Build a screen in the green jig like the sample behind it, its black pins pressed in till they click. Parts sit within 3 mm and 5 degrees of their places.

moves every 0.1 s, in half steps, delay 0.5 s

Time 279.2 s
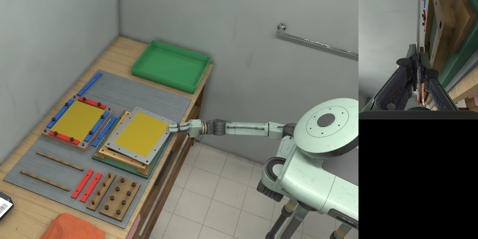C546 R521840563401501485500600501002e668821550

R502504501
R520500506
R540500510
R551500511
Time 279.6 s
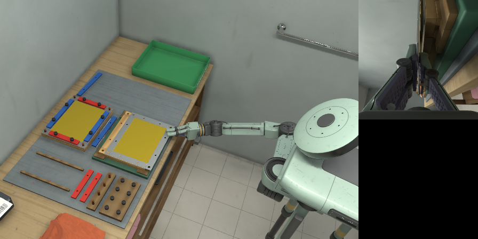C546 R520846562402500479500600500002e664822552

R550498508
R529500504e517470493
Re494454506
R500500500
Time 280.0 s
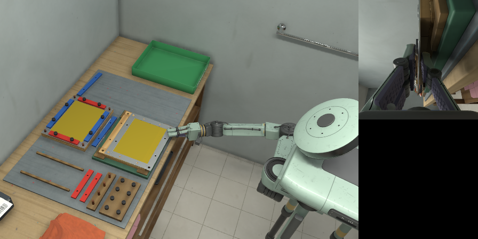C546 R522847563402500479500600500008e665823551

hold
hold
R500500500
R499490497498504495540e459380512
